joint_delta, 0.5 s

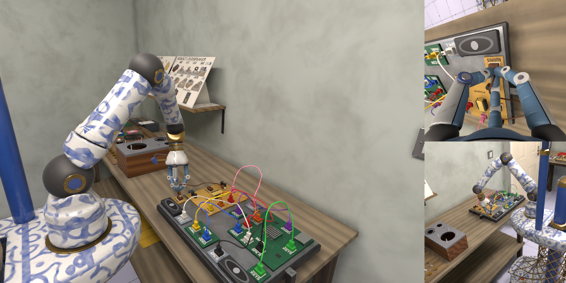R joints -3 37 29 108 -33 61 2, 426 120 95, -14 -31 -94, 63 71 -33, 1, tips 0 -10 147, 7 1 147, -7 4 146. Torso joints 564. Base. Camera 17 -637 588, 57 75 -33, 80 -60 2

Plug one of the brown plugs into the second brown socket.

R616470551556549399401499t500511497i494498497m505497498 B500500500
